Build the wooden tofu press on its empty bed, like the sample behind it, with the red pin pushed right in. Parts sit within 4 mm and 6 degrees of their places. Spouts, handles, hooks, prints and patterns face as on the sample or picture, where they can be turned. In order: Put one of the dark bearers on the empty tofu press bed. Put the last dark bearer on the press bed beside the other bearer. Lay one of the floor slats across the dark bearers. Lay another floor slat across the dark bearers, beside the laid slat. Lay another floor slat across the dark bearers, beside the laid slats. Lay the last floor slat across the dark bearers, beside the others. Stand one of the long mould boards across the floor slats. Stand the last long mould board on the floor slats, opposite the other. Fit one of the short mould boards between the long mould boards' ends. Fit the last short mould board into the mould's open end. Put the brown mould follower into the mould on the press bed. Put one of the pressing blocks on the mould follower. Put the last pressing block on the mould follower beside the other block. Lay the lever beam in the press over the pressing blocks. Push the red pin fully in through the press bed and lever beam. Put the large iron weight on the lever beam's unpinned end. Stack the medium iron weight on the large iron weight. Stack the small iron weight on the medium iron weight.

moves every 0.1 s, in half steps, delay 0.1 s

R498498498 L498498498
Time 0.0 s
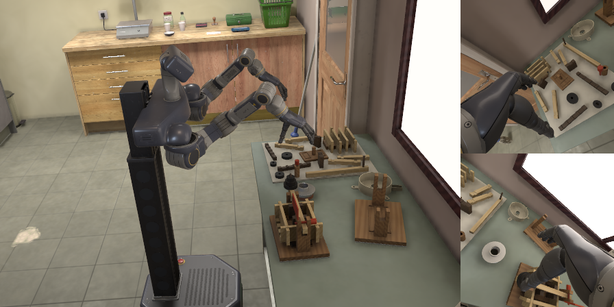C528 R551704647500600500600500498096t515488623i521606624m504606625r487607622l472604602e479699683 L538705760500600500400500502096t515512623i521394624m504394625r487393622l472396602e462702796

R498494498 L498492498
R498482498e500482500 L498480498e500482500
R496464498e500466500 L496464498e500466500
R496452498e502458498 L496452498e502458500
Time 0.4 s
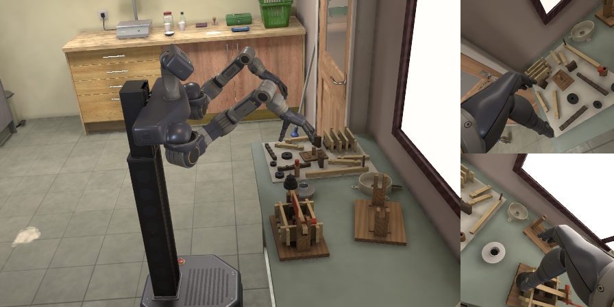C528 R551701647500600500600500498096t515488623i521606624m504606625r487607622l472604602e480698683 L538701760500600500400500502096t515512623i521394624m504394625r487393622l472396602e462700796

R496450498e504456498 L496448498e504456498
R498452498e502454498 L498452498e502456500
R498460498e500460500 L498460498e500460500
R498464498e500464500 L498464498e500464500
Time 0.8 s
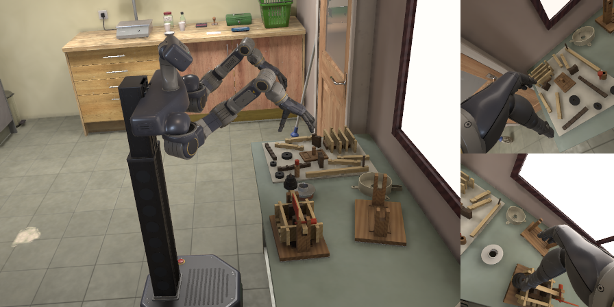C528 R551690647500600500600500498096t515488623i521606624m504606625r487607622l472604602e480688683 L538691760500600500400500502096t515512623i521394624m504394625r487393622l472396602e463690796

R498468498e500468500 L498468498e500468500
R498480498e498476502 L498478498e498478500
hold
hold
